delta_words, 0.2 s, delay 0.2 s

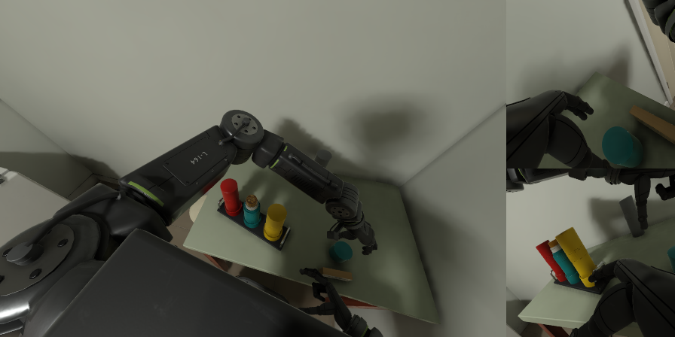R 137 574 25, -92 34 21, 22 0 98, 77, tips 13 -6 105, 20 84 105, 5 84 105, -8 34 55, -18 32 50. L 297 548 141, -1 100 0, -90 0 44, 73, tips 13 4 105, 20 -82 106, 6 -82 106, -8 -34 55, -18 -33 50. Base. Head 23 52. Camera 676, 0 78 62, 100 0 0

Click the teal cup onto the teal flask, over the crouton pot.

R left 1 tipaway 0t500499500i500500500m500500500r500501499l500500500 L right 9 down 47 near 4 ccw 1i500500500m500500500l500500500 B500500500
